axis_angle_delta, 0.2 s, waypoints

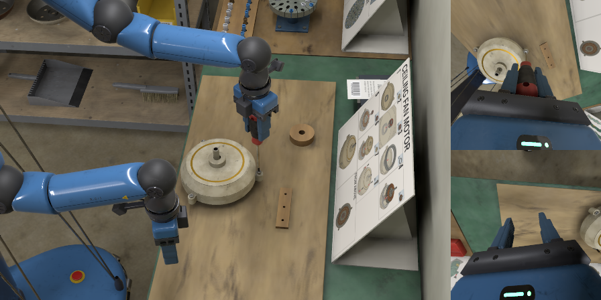R 490 -230 139, 0 0 -100, -15 99 0, 52. L 673 53 202, 1 0 -100, 71 -71 1, 33. Base. Camera 717 -1154 1436, -7 68 -73, 100 4 -6

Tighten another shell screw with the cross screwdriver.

right position: 0.0 0.0 0.0
left position: 0.0 0.0 0.1; rotation: 0.00 0.00 1.00 28.5; gripper: 0.0
base: 0.0 0.0 0.0
